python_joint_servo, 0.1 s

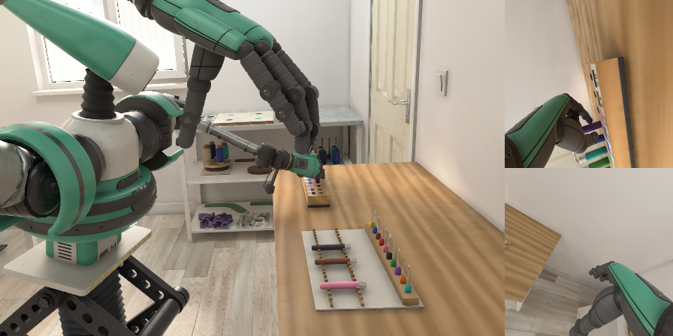R joints 8 121 31 90 114 -79 16, 482 -387 434, 0 0 -100, 100 0 0, 96, tips 15 -12 123, 21 106 124, 4 106 125, -13 107 122, -28 104 102. L joints 94 111 -110 113 -3 -36 31, 417 653 67, 19 85 -49, -98 21 -2, 8, tips 15 -31 125, 15 -64 126, 7 -43 68, -10 -41 60, -22 -42 54. Torso joints 202. Base. Camera 600 -780 522, -26 92 -28, 97 26 -5
right.servo_j([0.143, 2.110, 0.545, 1.570, 1.990, -1.378, 0.272])
right.gripper.move(0.096)
right.move_thumb(0.015, -0.012, 0.123)
right.move_index(0.021, 0.106, 0.124)
right.move_middle(0.004, 0.106, 0.125)
right.move_ring(-0.013, 0.107, 0.122)
right.move_little(-0.028, 0.104, 0.102)
left.servo_j([1.633, 1.937, -1.914, 1.967, -0.057, -0.636, 0.545])
left.gripper.move(0.008)
left.move_thumb(0.015, -0.031, 0.125)
left.move_index(0.015, -0.064, 0.126)
left.move_middle(0.007, -0.043, 0.068)
left.move_ring(-0.010, -0.041, 0.060)
left.move_little(-0.022, -0.042, 0.054)
torso.move(0.202)
base.move(0.000, 0.000, 0.000)

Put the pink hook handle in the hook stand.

left.move_middle(0.007, -0.043, 0.069)
left.move_ring(-0.010, -0.041, 0.065)
left.move_little(-0.022, -0.040, 0.056)
